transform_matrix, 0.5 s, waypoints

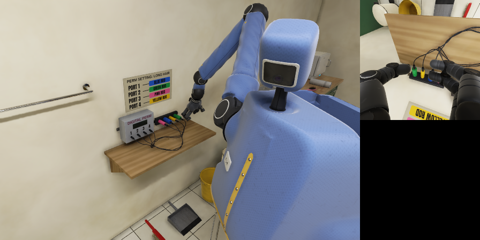R 98 -895 1084, 2 -50 -86, 82 50 -27, 40, tips 0 -32 159, 15 31 160, -15 30 161. Base. Camera 418 520 1778, -15 -88 -45, -99 15 3
matrix: -0.571 0.820 0.024 0.098 0.702 0.504 -0.503 -0.895 -0.425 -0.271 -0.864 1.084; gripper: 0.040; thumb: 0.000 -0.032 0.159; index: 0.015 0.031 0.160; middle: -0.015 0.030 0.161
base: 0.000 0.000 0.000

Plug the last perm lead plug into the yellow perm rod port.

done
